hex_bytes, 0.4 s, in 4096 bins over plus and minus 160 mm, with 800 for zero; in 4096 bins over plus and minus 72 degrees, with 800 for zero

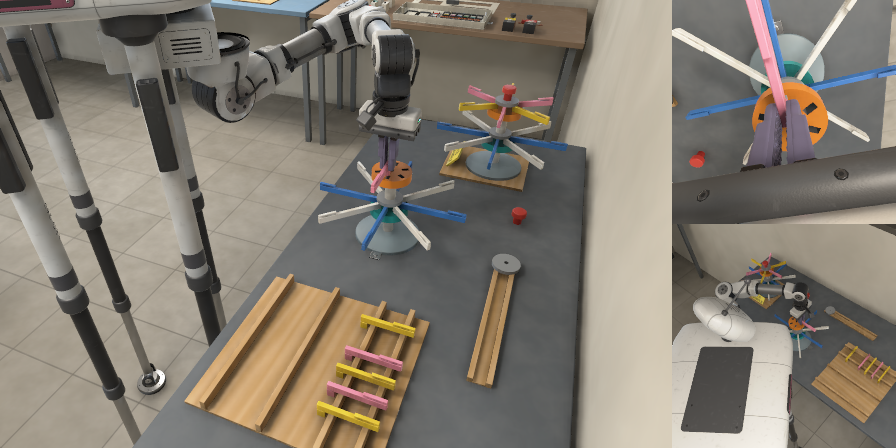R 102 526 886, 1 100 3, -92 0 39, 7. Base. Camera 1538, 0 61 79, 100 1 0

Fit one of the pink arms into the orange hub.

7FD7F4859800800800FFF800800800
